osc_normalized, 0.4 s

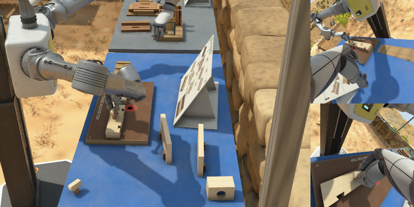R 361 -219 877, 0 0 -100, -41 91 0, 17, tips 15 30 134, 26 57 134, 9 68 136, -11 46 60. L 663 240 973, 0 0 -100, 70 71 0, 19, tips 16 -25 122, 17 -76 124, 7 -47 80, -11 -44 71. Camera 226 -1806 1923, 17 82 -54, 98 -20 -1

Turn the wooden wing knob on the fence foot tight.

[0.000, 0.000, 0.008, 0.000, 0.003, -0.012, 0.92, -0.016, -0.198, 0.078, 0.019, 0.047, 0.020, 0.019, 0.115, 0.058, 0.000, 0.000, 0.000, 0.002, -0.003, -0.001, 0.000, 0.000, -0.001, 0.62, 0.000, 0.000, 0.000, 0.000, 0.000, 0.000, 0.000, 0.000, 0.000, 0.000, 0.000, 0.000]
